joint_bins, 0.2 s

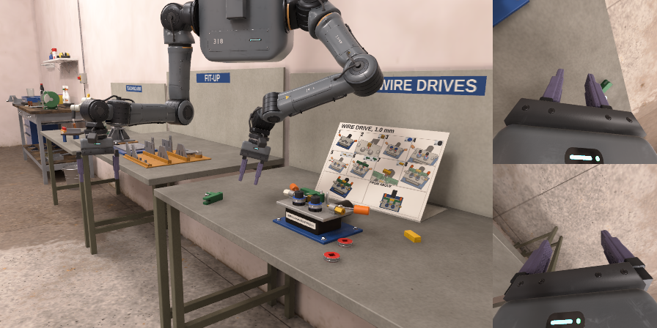R joints -2 0 16 102 10 -98 113, 407 -367 137, 4 1 -100, 65 -76 2, 94. L joints 46 36 -110 121 -37 -60 -22, 204 69 107, 19 -20 -96, 19 -95 24, 42. Torso joints 632. Base. Camera 1463 452 442, -93 -29 -21, -29 96 -1

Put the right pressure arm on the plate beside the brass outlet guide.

128 128 128 128 128 128 128 255 121 97 137 108 99 131 129 113 128 128 128 128
